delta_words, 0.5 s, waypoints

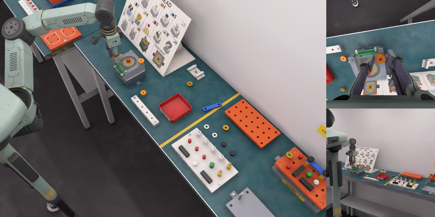R -238 1025 969, 0 100 0, -46 0 89, 32. Base. Camera 1144, -2 83 56, 100 3 0

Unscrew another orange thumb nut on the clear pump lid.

R right 0 close 18
